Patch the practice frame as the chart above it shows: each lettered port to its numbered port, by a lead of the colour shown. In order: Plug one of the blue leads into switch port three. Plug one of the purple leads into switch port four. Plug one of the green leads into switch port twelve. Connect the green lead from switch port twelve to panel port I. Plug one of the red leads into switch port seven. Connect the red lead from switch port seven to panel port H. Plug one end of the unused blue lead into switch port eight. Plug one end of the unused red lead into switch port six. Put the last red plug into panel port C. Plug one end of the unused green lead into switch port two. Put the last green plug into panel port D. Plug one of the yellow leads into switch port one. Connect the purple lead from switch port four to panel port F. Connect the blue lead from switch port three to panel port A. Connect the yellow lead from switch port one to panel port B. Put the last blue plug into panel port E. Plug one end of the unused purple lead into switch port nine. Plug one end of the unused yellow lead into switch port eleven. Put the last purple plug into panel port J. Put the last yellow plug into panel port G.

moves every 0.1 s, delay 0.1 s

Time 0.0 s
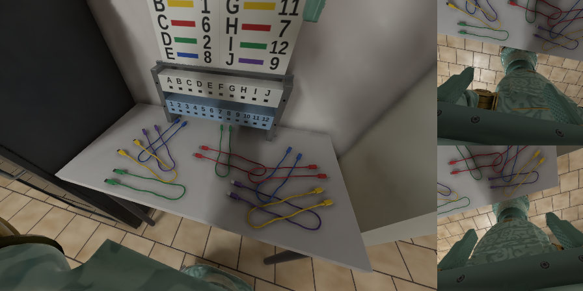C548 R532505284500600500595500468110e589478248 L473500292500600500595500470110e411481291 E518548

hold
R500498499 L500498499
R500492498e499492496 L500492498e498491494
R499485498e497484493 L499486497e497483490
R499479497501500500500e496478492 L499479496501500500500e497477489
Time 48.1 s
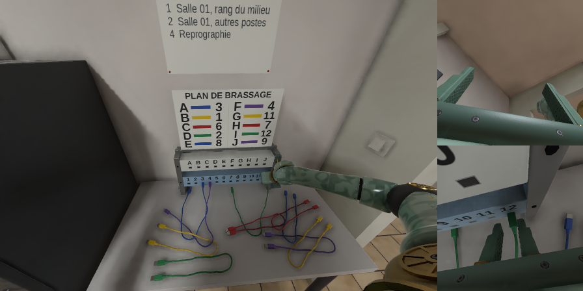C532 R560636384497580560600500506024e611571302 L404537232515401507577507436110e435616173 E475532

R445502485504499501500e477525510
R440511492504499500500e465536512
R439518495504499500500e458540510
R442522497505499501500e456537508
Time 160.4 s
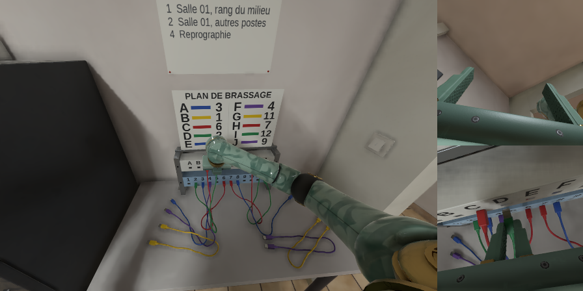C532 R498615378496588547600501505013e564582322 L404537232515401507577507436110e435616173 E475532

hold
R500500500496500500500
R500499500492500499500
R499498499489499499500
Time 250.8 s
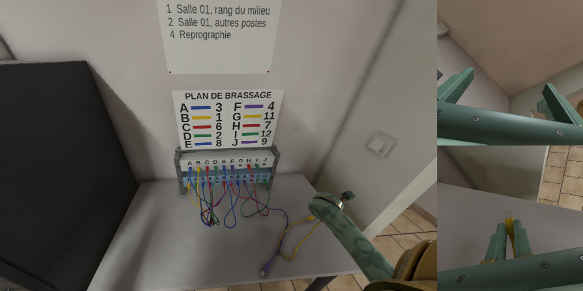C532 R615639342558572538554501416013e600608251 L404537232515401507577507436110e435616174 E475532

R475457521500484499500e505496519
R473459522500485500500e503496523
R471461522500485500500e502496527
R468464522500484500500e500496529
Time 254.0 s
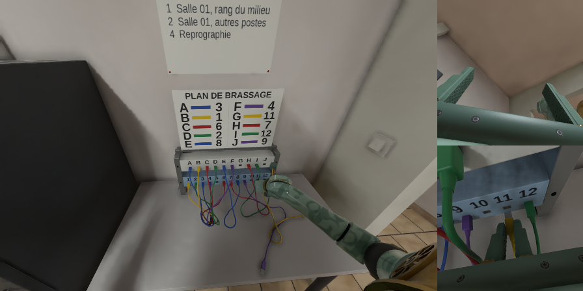C532 R554641382496570571600500506013e598602284 L404537232515401507577507436110e435616173 E475532

R499499504
R500499504
R500500504
R500500504
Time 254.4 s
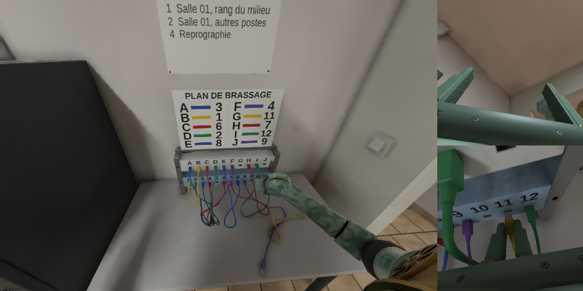C532 R553641384496571570600500506013e597602286 L404537232515401507577507436110e435616173 E475532

R499500504
R500499505
R500499506
R500499507
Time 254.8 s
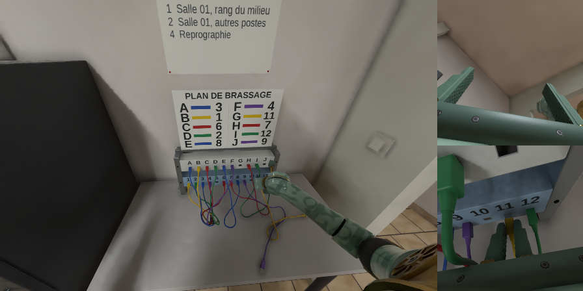C532 R553641385496571570600500506013e597602287 L404537232515401507577507436110e435616174 E475532

R500500507
R500500509
R500500510
R500500511
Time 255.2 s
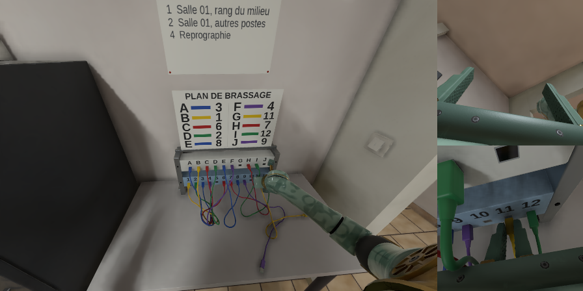C532 R553641387496572569600500506013e596602289 L404537232515401507577507436110e435616174 E475532

R500499512
R500499511
R500500513
hold
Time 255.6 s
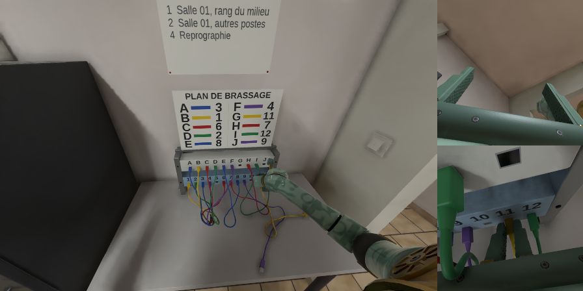C532 R553641388496573569600500506013e595601290 L404537232515401507577507436110e435616175 E475532

R500500513
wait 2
R500500505
R501500499
R500500497
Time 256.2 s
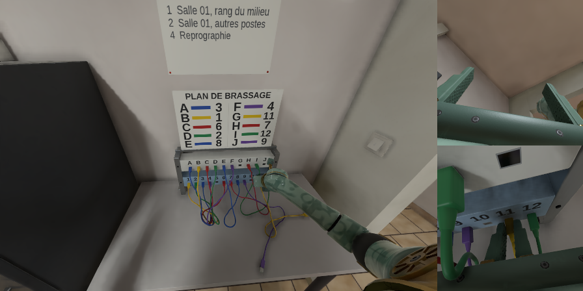C532 R553641387496572569600500506013e596602288 L404537232515401507577507436110e435616174 E475532

hold
hold
hold
R500500499500500500511
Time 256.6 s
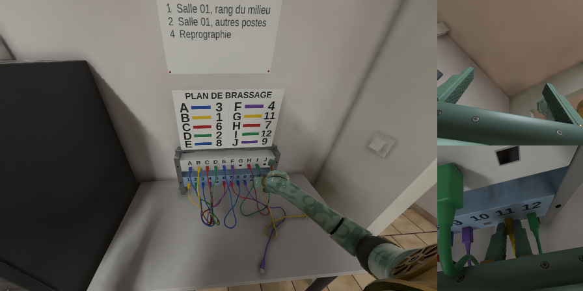C532 R553641386496571570600500506013e596602288 L404537232515401507577507436110e435616173 E475532

R500499498
R500492491500499500500
R501484482500495500500
R503473474498486500500
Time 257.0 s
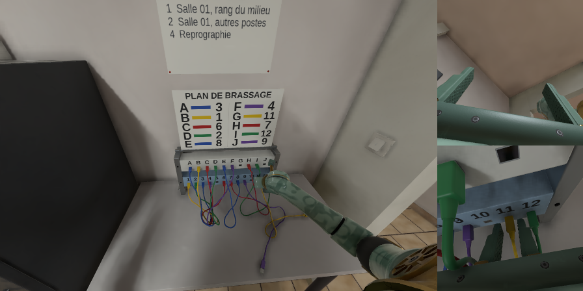C532 R553638384495571570600500507024e600600286 L404537232515401507577507436110e435616173 E475532

R503462470497477500500
R502455471496470499500
R501453473495466498500
R499453472496465497500e533424502
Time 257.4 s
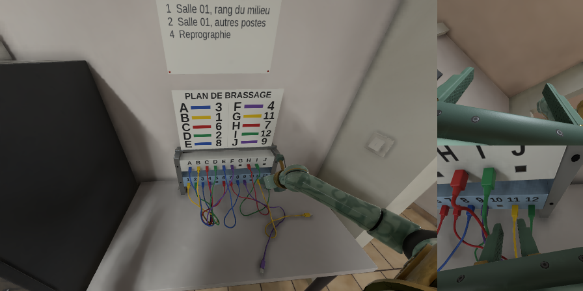C532 R555622372473574562591500541024e620574285 L404537232515401507577507436110e435616173 E475532

R496456469496465497500e519457492
R496467460497465498500
R497479452497464498500
R498491447498464497500
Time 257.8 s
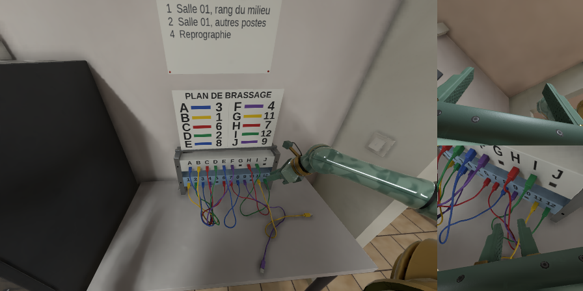C532 R554606357450578538560500580024e626566278 L404537232515401507577507436110e435616173 E475532

R497498445498465496500
R496504445498465496500
R495508446499465496500
R495513447499465496500
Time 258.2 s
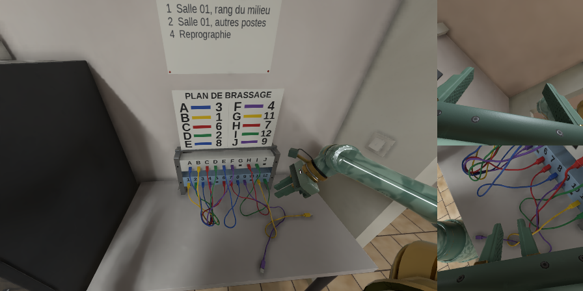C532 R552606337443581512520499598024e626569273 L404537232515401507577507436110e435616173 E475532

R495518448500465496500
R493524451500465496500
R491529457500466496500
R491531469501470496500
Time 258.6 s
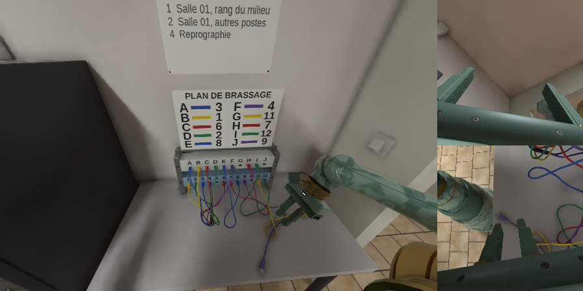C532 R549615314451585481464500593024e626568273 L404537232515401507577507436110e435616174 E475532

R492531479501474497500
R493531486501477498500
R495531492502479498500e487512522
R495530498502480498500e482539509
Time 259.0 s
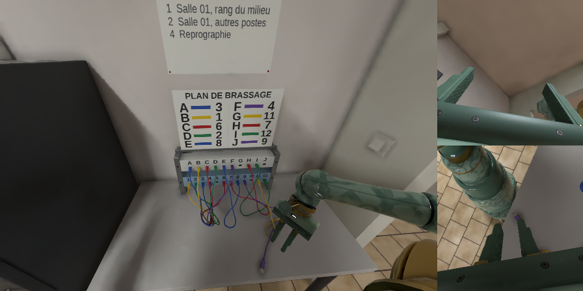C532 R546629305465587466431501573024e623566285 L404537232515401507577507436110e435616173 E475532

R492530500502481499500
R491535502502480499500
R491541505503479499500
R493538505502484499500
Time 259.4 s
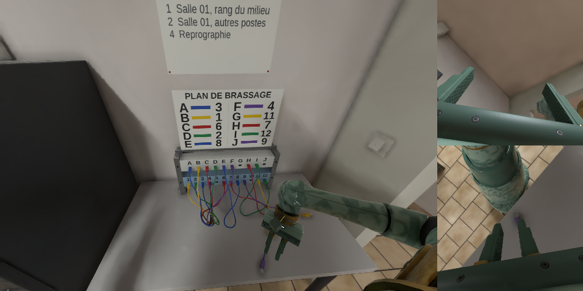C532 R542643305477588459413500549024e612586287 L404537232515401507577507436110e435616173 E475532

R496529503502492499500
R499517501
R500506500
hold
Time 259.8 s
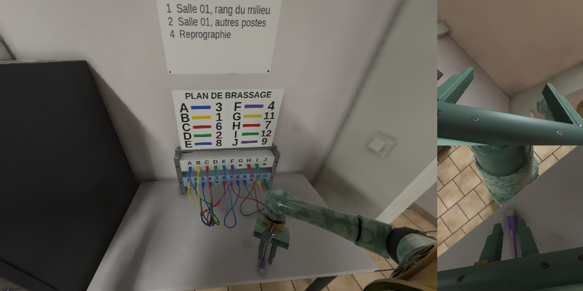C532 R541654306483589459408500539024e608592287 L404537232515401507577507436110e435616173 E475532

hold
hold
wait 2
R500499501
hold
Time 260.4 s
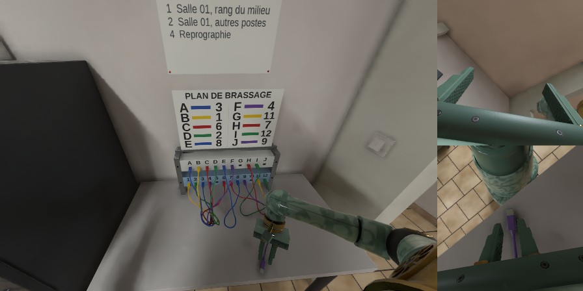C532 R541654306483590459408500539024e608592287 L404537232515401507577507436110e435616173 E475532

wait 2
R500501499500501500500
R499503499499502500500
R499504498499503500500
R499505498500504500500
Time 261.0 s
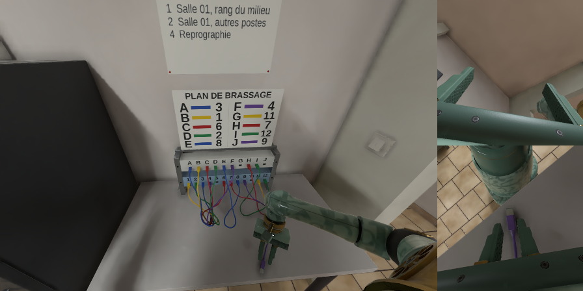C532 R540655306482589459409501541024e608592286 L404537232515401507577507436110e435616173 E475532

R499505498
R500505499500502500500
R499505499
R499504498
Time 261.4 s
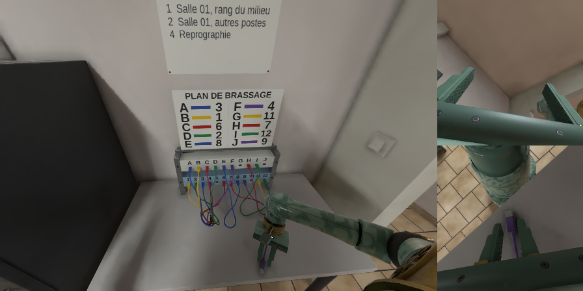C532 R540657305481589459410501544024e607593285 L404537232515401507577507436110e435616173 E475532

R499504498
R500505498
R500505499e498506495
R500505500
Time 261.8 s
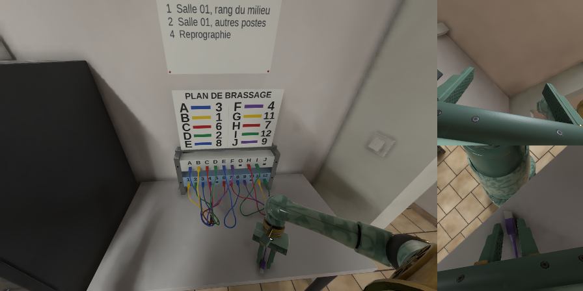C532 R540659305481589459410501544024e607595284 L404537232515401507577507436110e435616173 E475532

hold
R500501499
R500500499500500500476
hold
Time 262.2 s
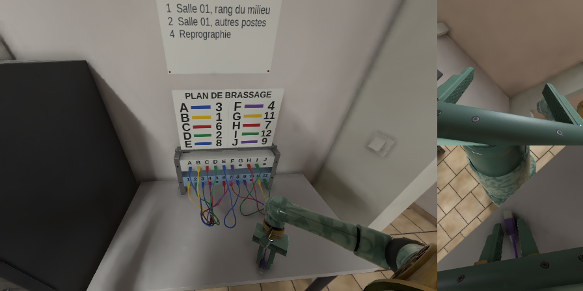C532 R540660305481589459410501544024e606595283 L404537232515401507577507436110e435616173 E475532

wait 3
R500500500
hold
hold
R500493500
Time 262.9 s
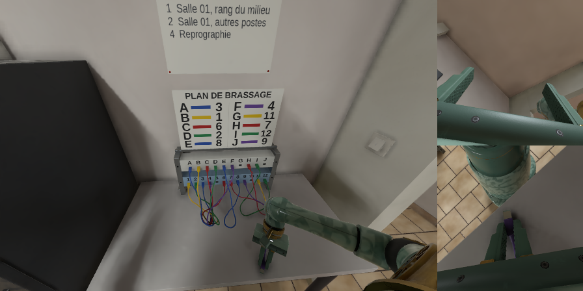C532 R540660305481589459410501544013e606595283 L404537232515401507577507436110e435616173 E475532

R499485500501500500500
R498476501
R498469503502500500500
R496466504502500500500
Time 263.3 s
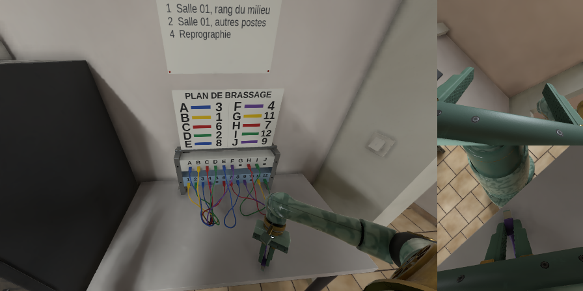C532 R539651305481590461411500545013e609590286 L404537232515401507577507436110e435616173 E475532

R495466505502500500500
R494467507503500499500
R494467508504501499500
R494467510504505499500e501487511
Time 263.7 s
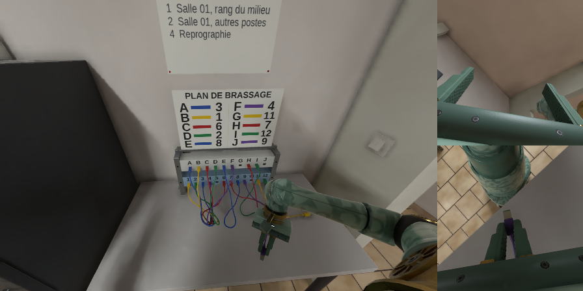C532 R537637308481592466411499545013e611583292 L404537232515401507577507436110e435616173 E475532

R493467511503510500500
R493468512503518499500
R493469513504526499500
R493469514504531499500
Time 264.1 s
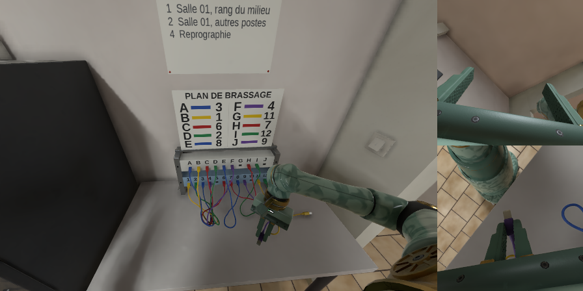C532 R534623314476594477425497566013e613576296 L404537232515401507577507436110e435616173 E475532

R494470515503532499500
R495471517502532498500
R495471519501533498500e499488508
R497472521501533499500e497490508
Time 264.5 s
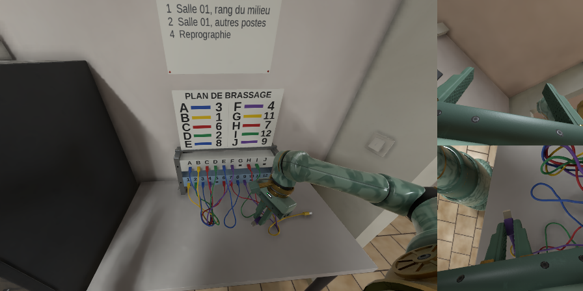C532 R532610321471595493464496593013e614568299 L404537232515401507577507436110e435616173 E475532

R499474523501533499500
R501477525500532500500
R503479527500532500500
R506482529500533501500
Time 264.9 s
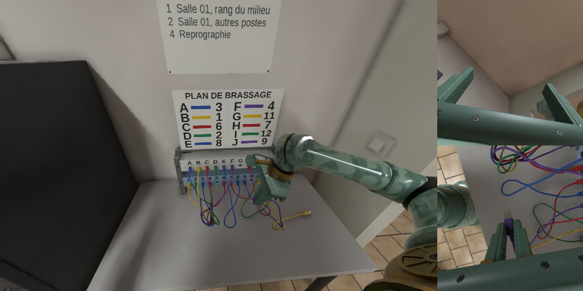C532 R532600332472596507511495599013e613564302 L404537232515401507577507436110e435616173 E475532

R509485530500533501500
R511489531500533502500
R513493531501532503500
R515498531502532503500
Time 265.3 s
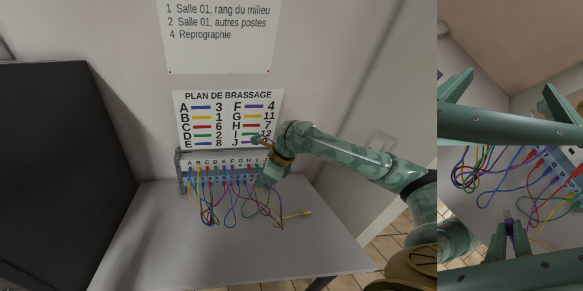C532 R537595345476595520556496583013e613561303 L404537232515401507577507436110e435616173 E475532

R517502530502533503500
R518506529502533503500
R519509527503532503500e500504498
R519512525504532503500
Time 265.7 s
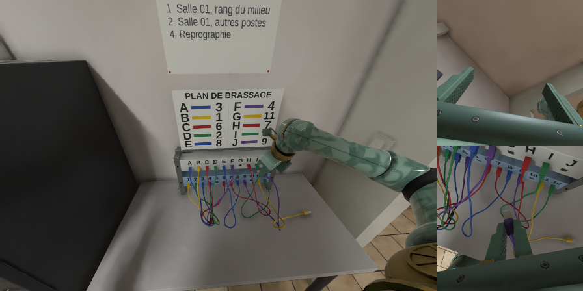C532 R544598357485593533588498547013e614561303 L404537232515401507577507436110e435616173 E475532

R519515524504531503500
R518518524504527502500
R517519524504521502500
R516519523504512502500
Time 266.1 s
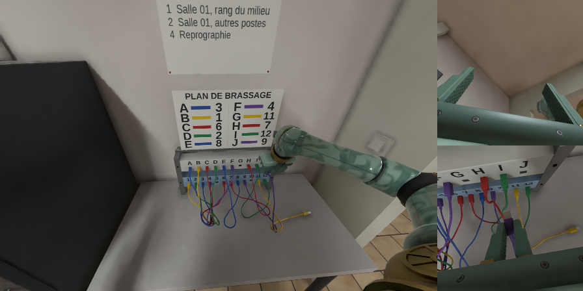C532 R551604366495591541599499512013e613563303 L404537232515401507577507436110e435616173 E475532

R514519523503504501500
R511518525503500501500
R507516525
R504511520502499500500
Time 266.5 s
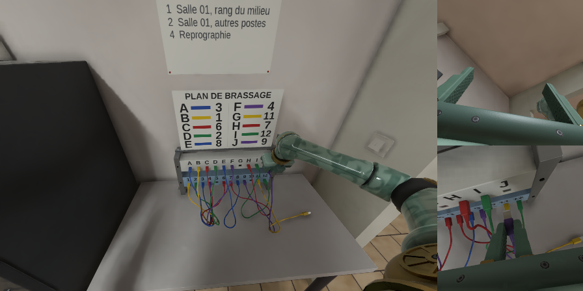C532 R557613378497589545600501505013e611568303 L404537232515401507577507436110e435616173 E475532

R501506513
R500502506
R499500502
hold
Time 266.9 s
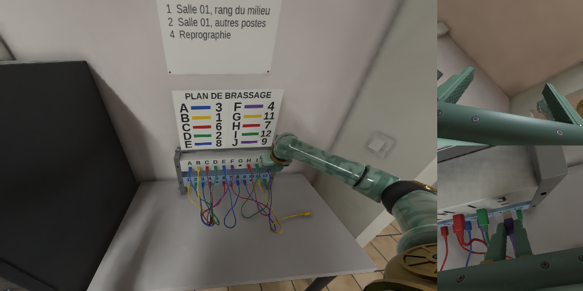C532 R558615382497589546600501506013e609571304 L404537232515401507577507436110e435616173 E475532

hold
hold
hold
hold
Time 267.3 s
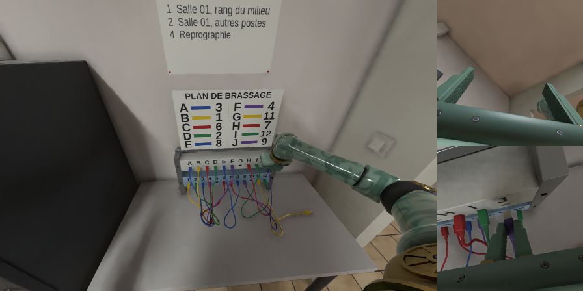C532 R558615382496589546600501506013e609571304 L404537232515401507577507436110e435616173 E475532

hold
R500499502
R500499503
R500499503
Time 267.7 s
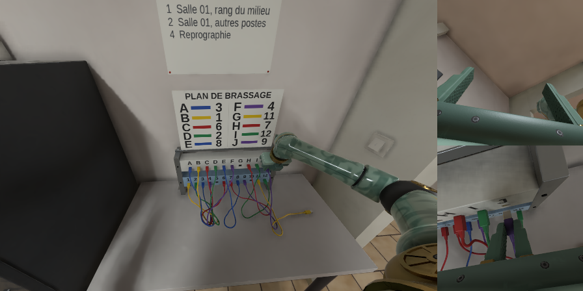C532 R558615383496589546600501506013e609571304 L404537232515401507577507436110e435616173 E475532

R500500503
R500500504
R500499505
R500499505
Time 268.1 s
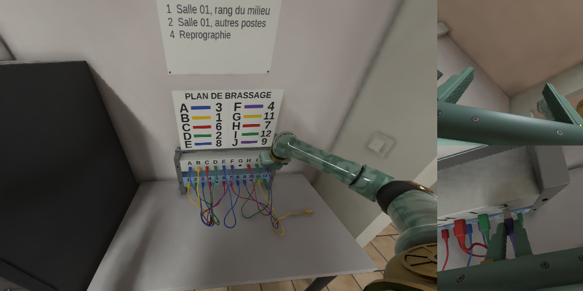C532 R558615384496589546600501506013e608572305 L404537232515401507577507436110e435616173 E475532

R499499505
R499499506
R499499505
hold
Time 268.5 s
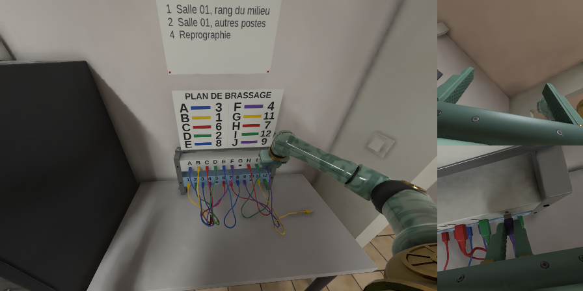C532 R557615386497589545600501506013e606573306 L404537232515401507577507436110e435616174 E475532

hold
R500499503
R500499505
R499499506
R499499507
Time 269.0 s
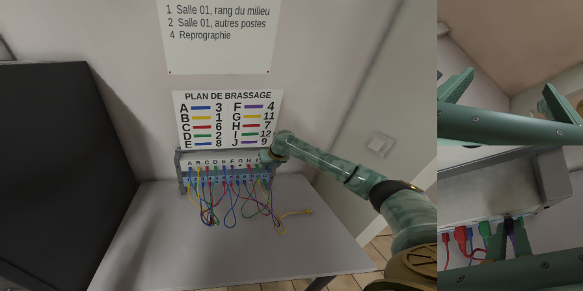C532 R557615387497589545600501506013e605573307 L404537232515401507577507436110e435616174 E475532

R499499507
R499499506
R500499506
R500499507
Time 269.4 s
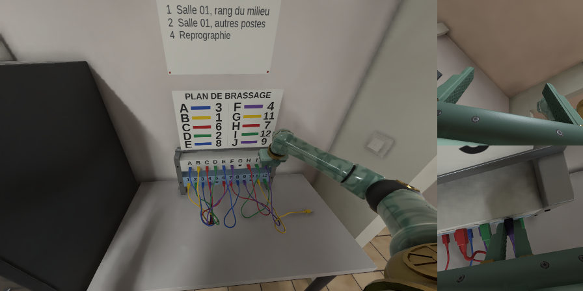C532 R557615388497589545600501506013e604573308 L404537232515401507577507436110e435616174 E475532

R500499508
hold
R499499509
R499499510
hold
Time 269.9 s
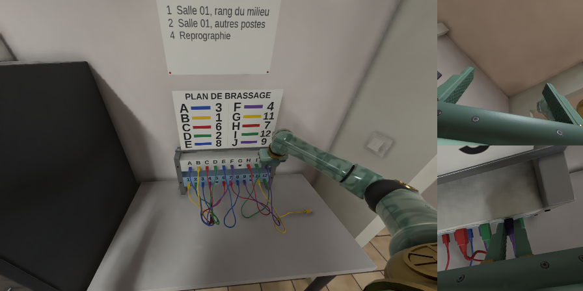C532 R557615389497590544600501506013e604574309 L403537233515401507577507436110e435616174 E475532

hold
hold
R500499504
R500499499
R500499498
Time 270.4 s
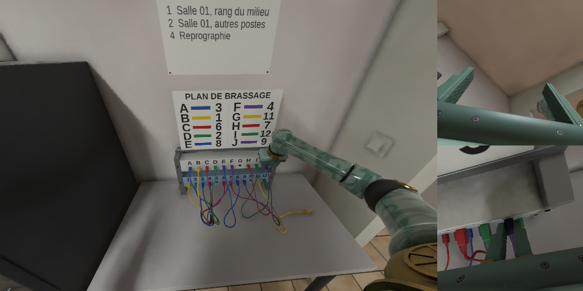C532 R557615388497589545600501506013e605573307 L404537232515401507577507436110e435616174 E475532

R499499498
hold
hold
R499499499500500500511
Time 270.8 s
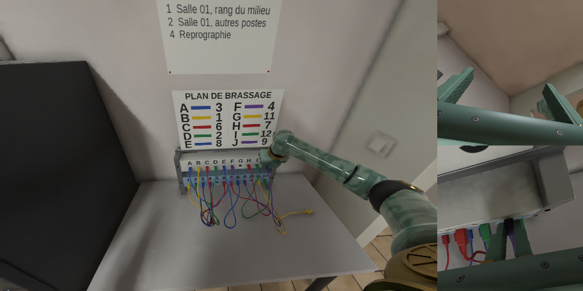C532 R557615387497589546600501506013e605573306 L404537232515401507577507436110e435616173 E475532

R500498498500501500500
R502491492499503500500
R507484485499508500500
R521483477498517500500
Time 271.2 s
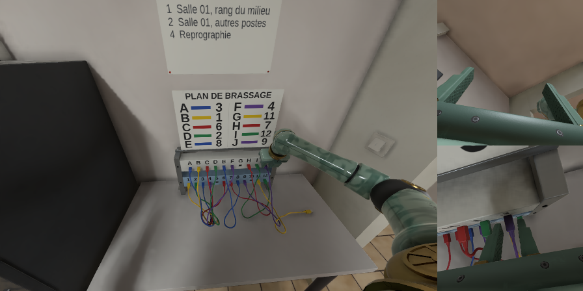C532 R558612385498589545600501502024e606572306 L404537232515401507577507436110e435616173 E475532

R534490471496526501500
R542504470495531501500
R545517472495533501500
R544528475495534502500
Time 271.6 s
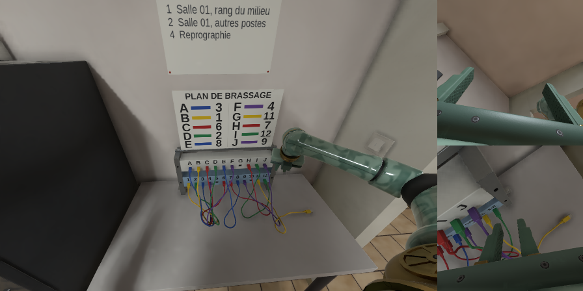C532 R575612372516591537591501459024e616561300 L404537232515401507577507436110e435616174 E475532

R541533477495535503500
R538537479496535503500
R535540480496534503500
R532543482497534504500
